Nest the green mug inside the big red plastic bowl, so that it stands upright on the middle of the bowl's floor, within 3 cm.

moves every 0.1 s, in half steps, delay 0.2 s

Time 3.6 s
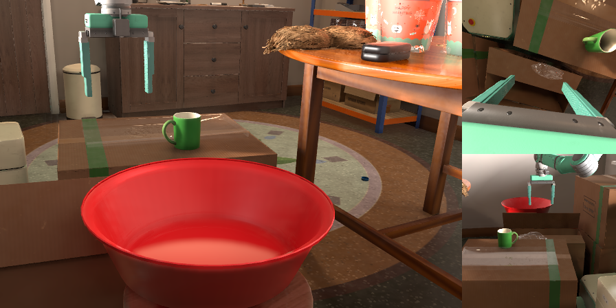C519 R440560517500600500589500546128e369490583

hold
R504500507502504499500
R510502518506510500500
R516506531513518500500
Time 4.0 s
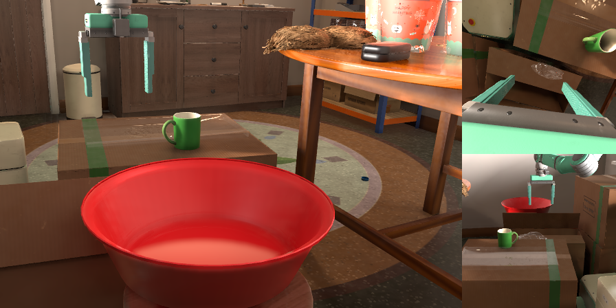C519 R440560517500600500589500545128e369490583

R521506542516526499500
R526508551518528499500
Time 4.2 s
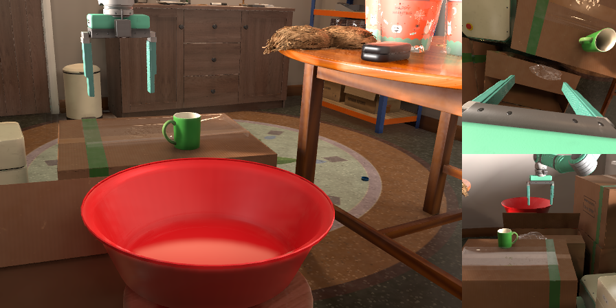C519 R441560519500600503591499541128e370489583

R529508556518528499500
R530508558518530499500
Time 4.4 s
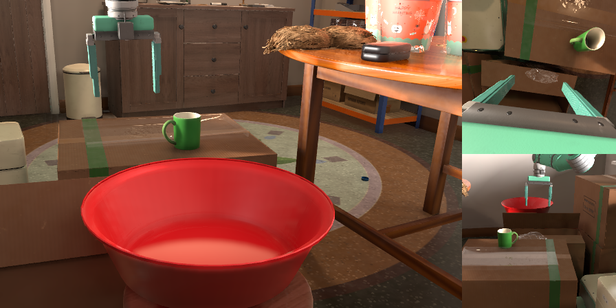C519 R444561525501600510595496531128e374485585

R531510560518530499500
R530510558518528499500
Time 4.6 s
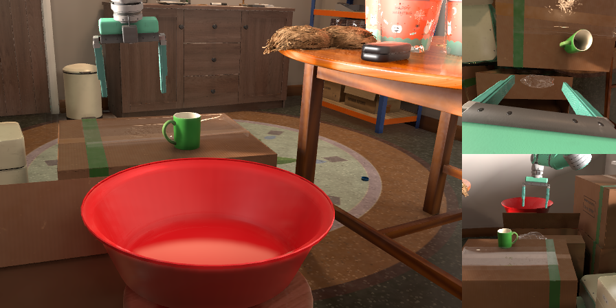C519 R448562533504598518598493517128e378479588

R531510555518528499500
R531512555518530499500
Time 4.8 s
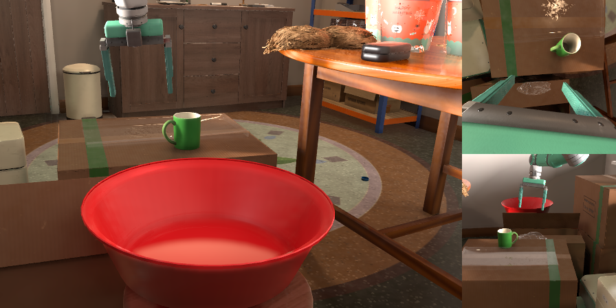C519 R451564539506597525600492505128e380476589

R531514555518530499500
R533514555518528499500
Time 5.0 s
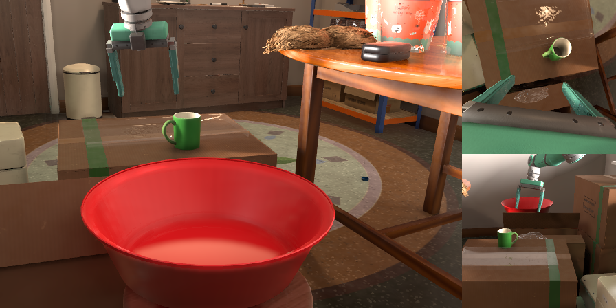C519 R454565544509595529600492497128e382474590

R533514553518528499500
R531518553518528499500
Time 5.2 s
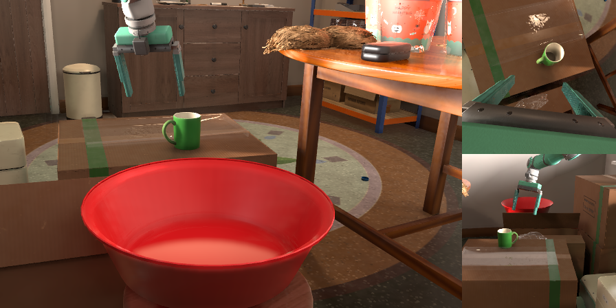C519 R457566550513593534599492485128e384471591

R530520551518530499500
R528522544518530499500
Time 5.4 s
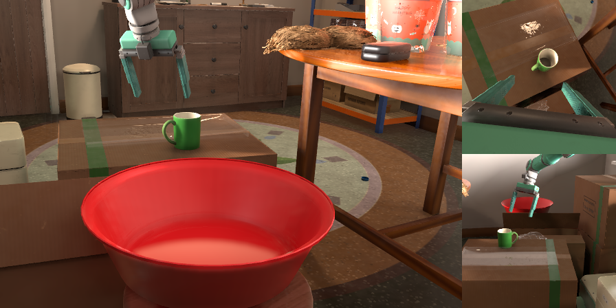C519 R461568556517590539596494474128e386468592

R526520538518528499500
R519518528514524498500
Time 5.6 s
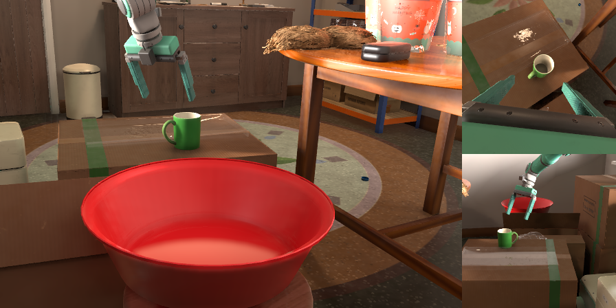C519 R464570561522587543592496462128e387466592

R513518521512520498500
R508512512508514500500
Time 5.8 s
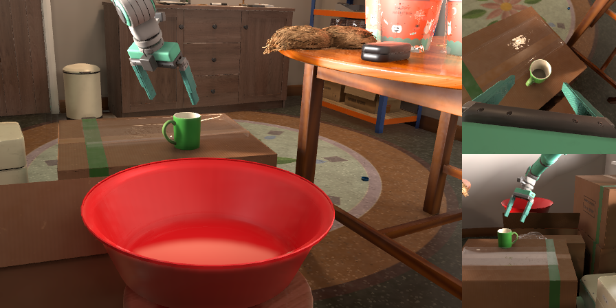C519 R467573565527584547588498453128e389465592

hold
hold
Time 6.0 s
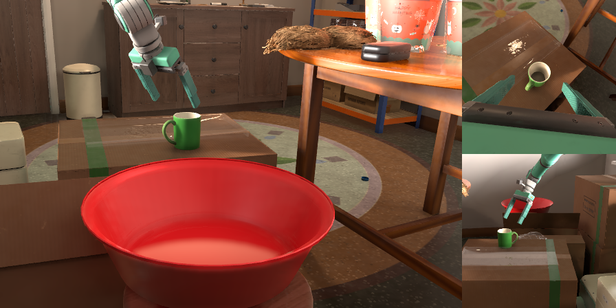C519 R468575567530582548584500446128e389464592

R502504499
R507520510
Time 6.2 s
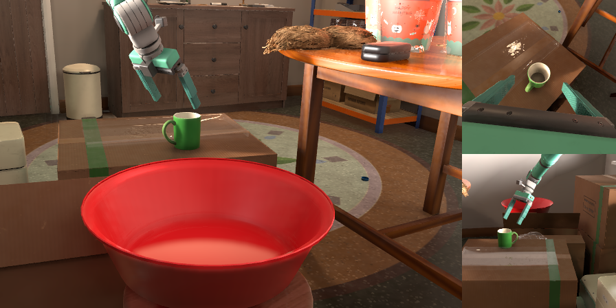C519 R468575567531582548584500445128e389464591

R515538523
R522554533
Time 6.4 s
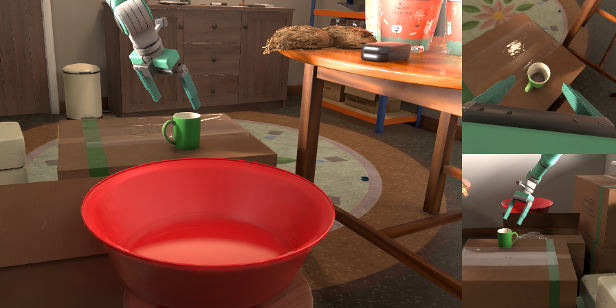C519 R469577568531582548584500446128e389465591

R524564537
R523560535
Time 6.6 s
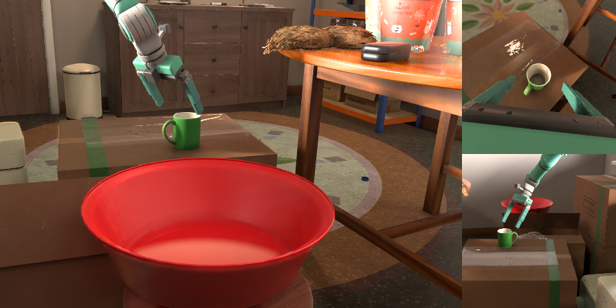C519 R471583572531582548584501446128e390467588

R519552530499500498476
R516538524
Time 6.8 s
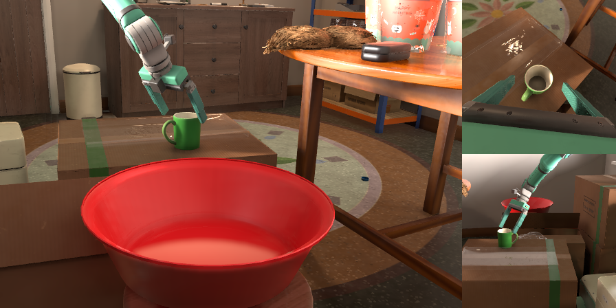C519 R473588575530582548584501446128e390469587

R511526515
R506512506
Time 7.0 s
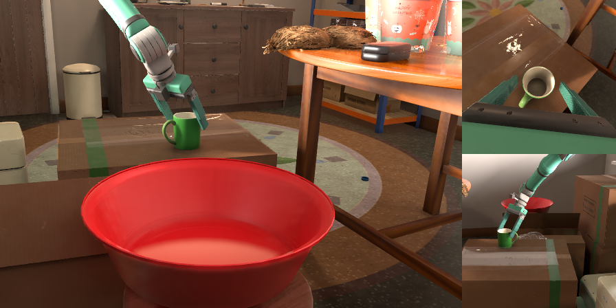C519 R475594579531582548584500446104e391472584

hold
hold
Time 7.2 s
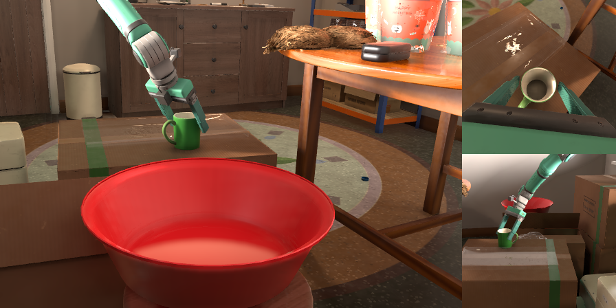C519 R476596580531582548584500446104e391474582

R500500500500500500460
R501500502500500500460
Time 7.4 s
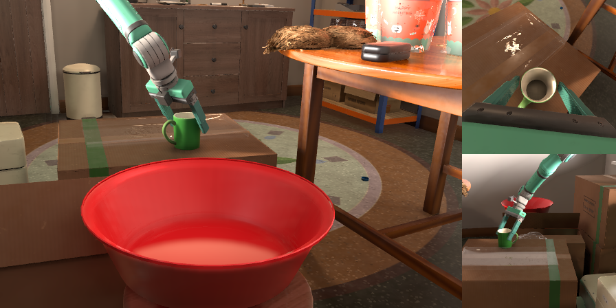C519 R476596580531582548584500446104e391474582

R500500500500500500460
R500500500500500500490
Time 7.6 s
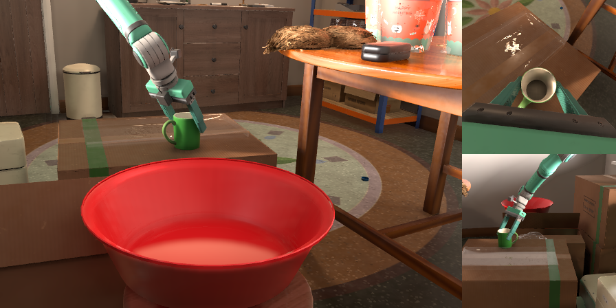C519 R476596580531582548584500446078e391474582

R500500500500500500490
R500500500500500500490
hold
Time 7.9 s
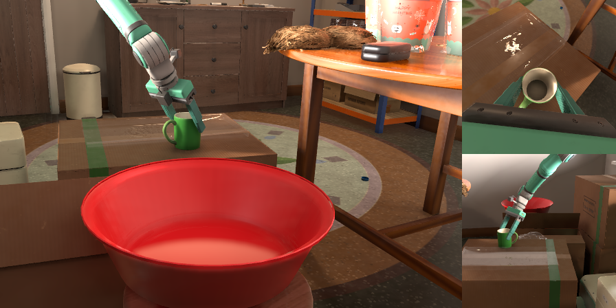C519 R476596580531582548584500446078e391474582

hold
hold
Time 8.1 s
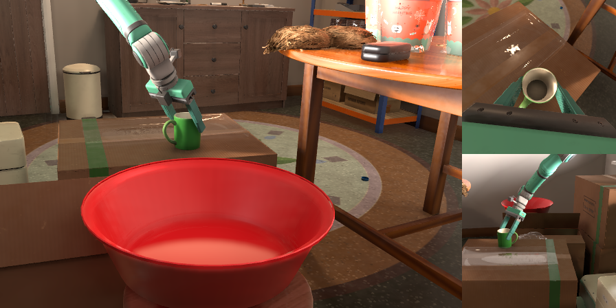C519 R476596580531582548584499446078e391474582

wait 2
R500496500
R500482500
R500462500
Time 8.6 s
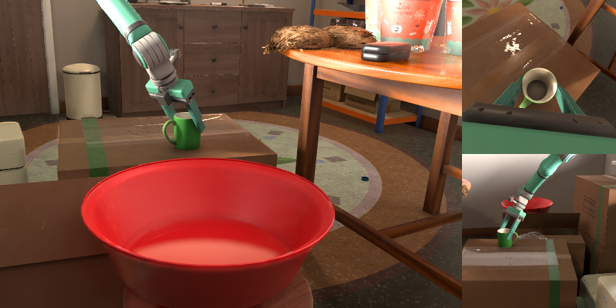C519 R476596580531582548584499446078e391474582

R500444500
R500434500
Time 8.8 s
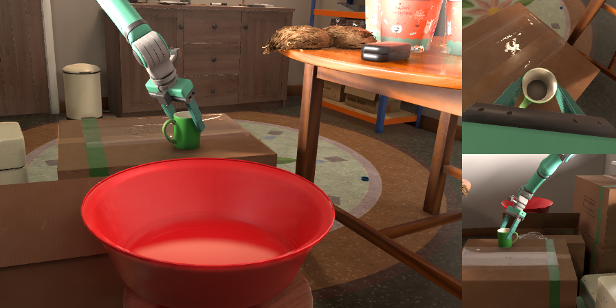C519 R476595580531582548584500446078e391473583

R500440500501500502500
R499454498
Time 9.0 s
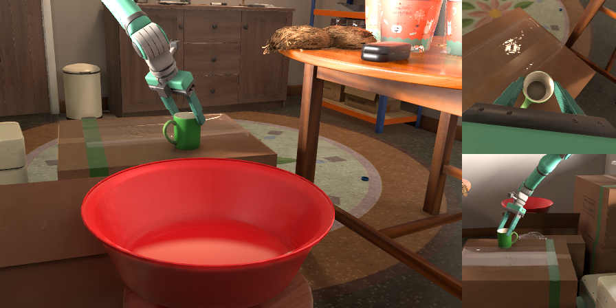C519 R476589580532582548584499446079e391469586

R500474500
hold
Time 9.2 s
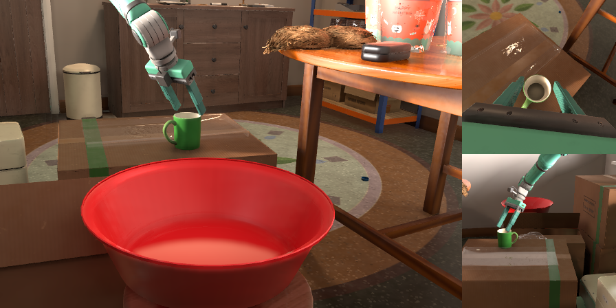C519 R476582580531582548584500446080e390465590

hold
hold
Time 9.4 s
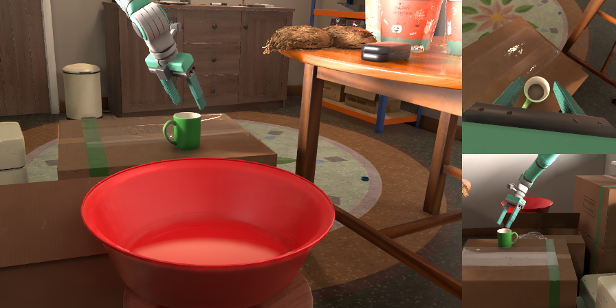C519 R476578580531582548584500446079e391463591

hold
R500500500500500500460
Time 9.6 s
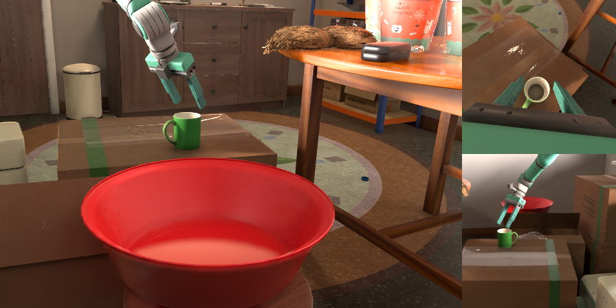C519 R476579580531582548584500446079e391463591

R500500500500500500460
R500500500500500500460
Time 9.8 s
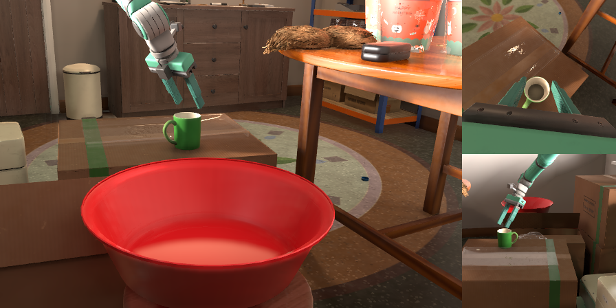C519 R476579580531582548584500446068e391463591

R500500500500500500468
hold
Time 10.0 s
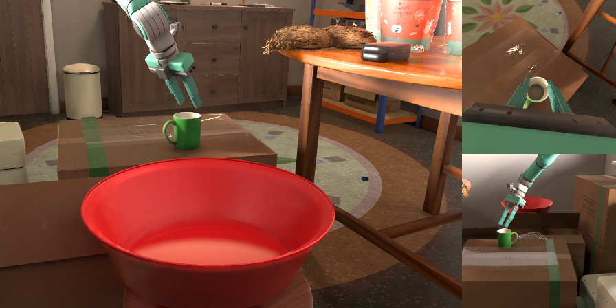C519 R476579580531582548584500446023e391463591

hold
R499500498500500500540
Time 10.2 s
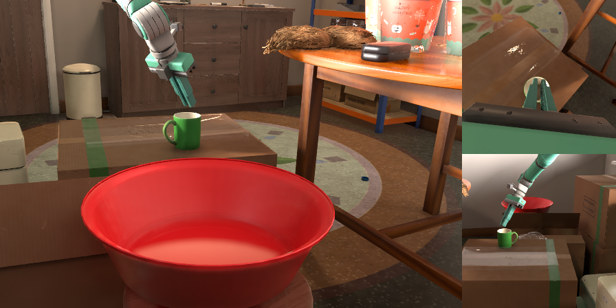C519 R476579580531582548584500446000e391463591

R499500498500500500540
R500500500500500500540
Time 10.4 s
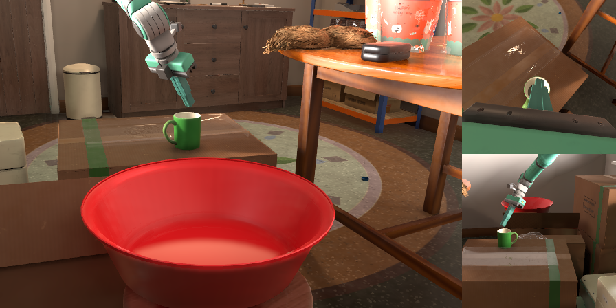C519 R476579580531582548584500446000e391463591

R501500502500500500540
R499498502500500500540
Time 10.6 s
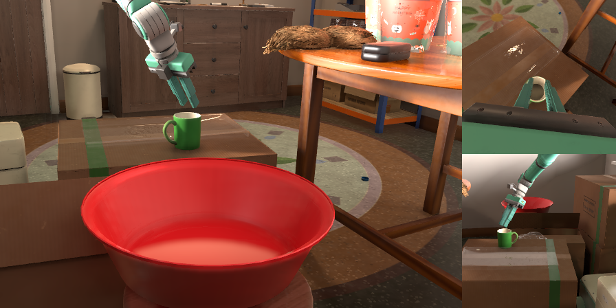C519 R477579579531582548584500446053e391463590

R497498505500500500540
R499500498500500500533
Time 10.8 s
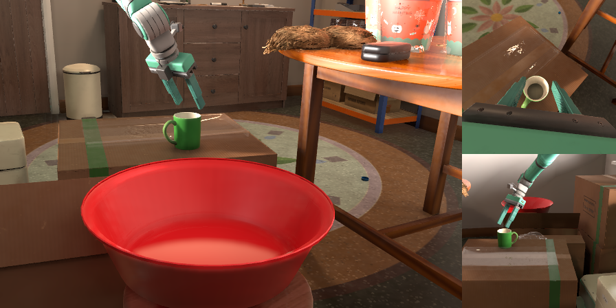C519 R477579579531582548584500446080e391463591

R503500495
R503500495
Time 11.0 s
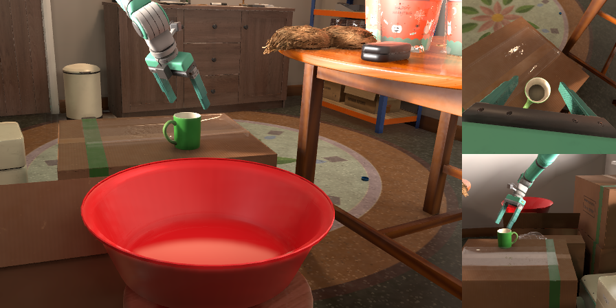C519 R476579581531582548584500446120e390463592

hold
hold
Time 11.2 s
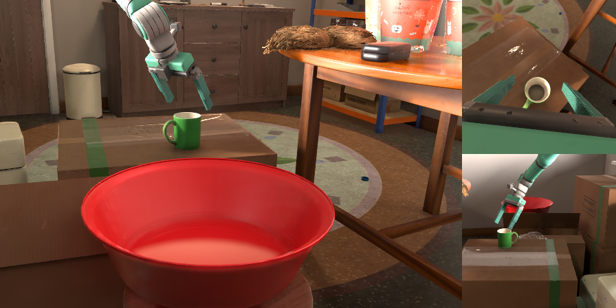C519 R476579580531582548584500446128e390463591

hold
R499500502
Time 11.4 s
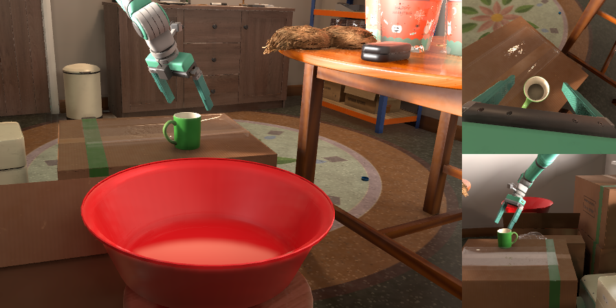C519 R477579580531582548584500446128e391463591

hold
R499500502
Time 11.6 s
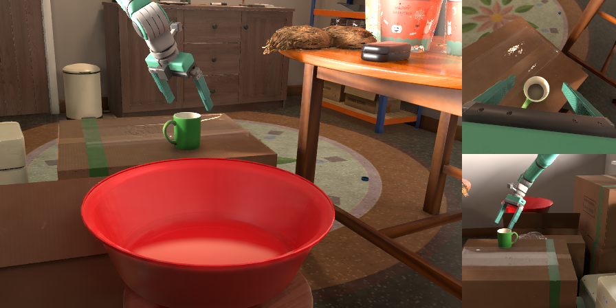C519 R477579580531582548584500446128e391463591

hold
hold
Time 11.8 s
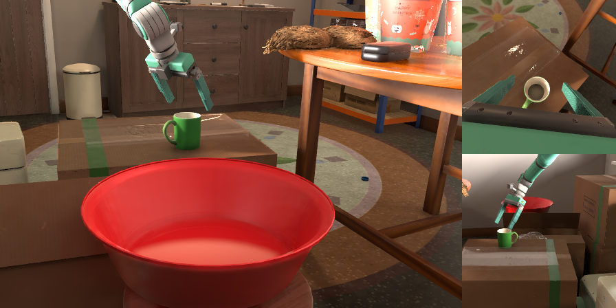C519 R476579580531582548584500446128e391463591

R500498500
hold
hold
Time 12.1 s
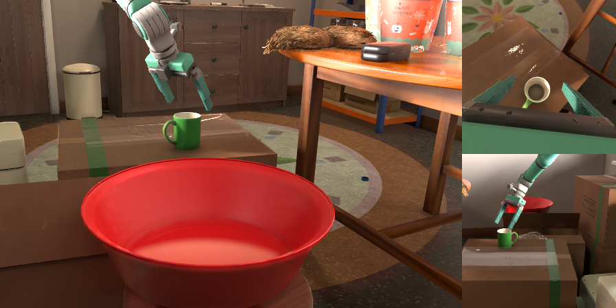C519 R476579580531582548584500446128e391463591

R500526500
R500550500
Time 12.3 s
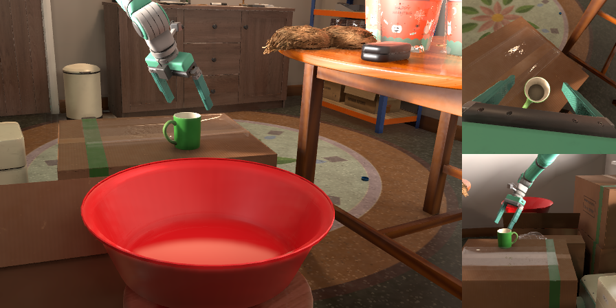C519 R476579580531582548584500446128e390463591

R500562500
R500562500500500500476
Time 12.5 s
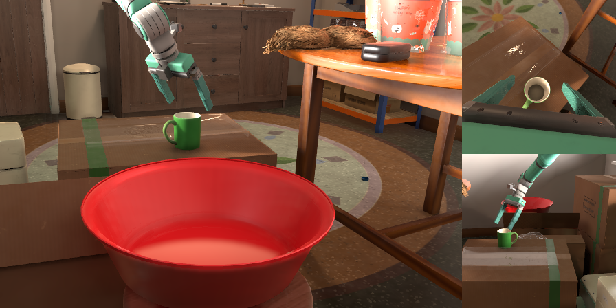C519 R476581580531582548584500446128e391464590

R499550498
R500534500
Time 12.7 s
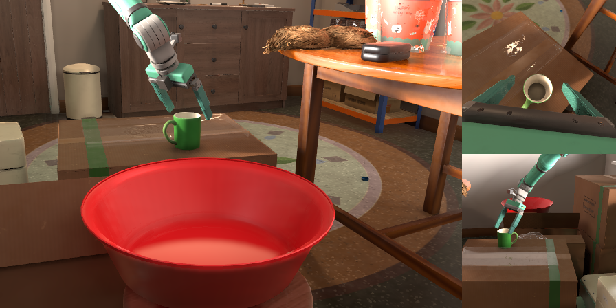C519 R476588580530582548584501446128e391468587

R500518500
hold
